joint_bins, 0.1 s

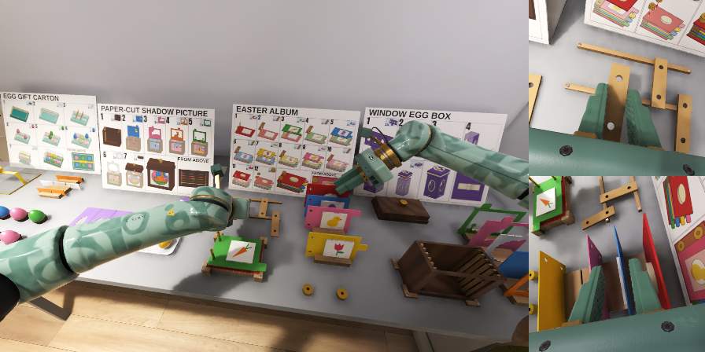R joints 39 79 -30 93 -81 81 -80, 487 -388 130, 25 67 -69, 86 -48 -16, 27. L joints 86 7 -93 90 54 -73 -92, 574 -106 80, 62 -36 -70, -49 -87 1, 21. Torso joints 261. Base. Head -22 39. Camera 178 -33 507, 72 -29 -63, -38 -93 0

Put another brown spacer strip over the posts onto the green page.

128 128 128 128 128 128 128 62 128 134 127 148 129 114 142 0 128 128 128 128 128 128
